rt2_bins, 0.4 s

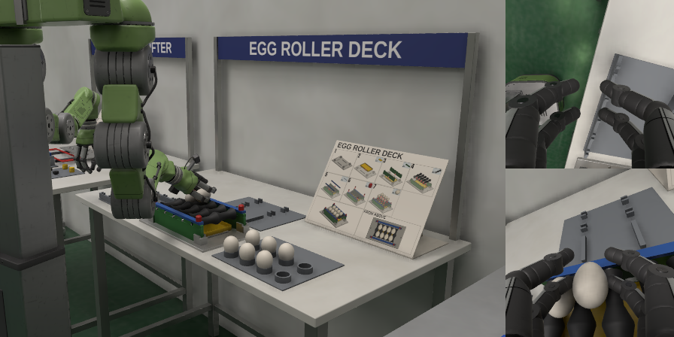R 573 -19 971, 88 -7 -47, -26 -90 -36, 33, tips 18 -24 147, 18 24 147, -18 26 147, -18 -26 147. L 517 473 989, 0 0 -100, 100 -5 0, 22, tips 18 18 147, 18 -19 147, -18 -19 147, -18 19 146. Base. Camera -735 -1071 1434, 81 54 -23, 55 -83 0

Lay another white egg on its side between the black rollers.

0 128 128 119 128 128 128 189 128 128 128 128 128 128 128 127 127 128 129 128 128 128 128 128 128 128 211 128 128 128 128 128 128 128 128 128 128 128 128 128 128 128
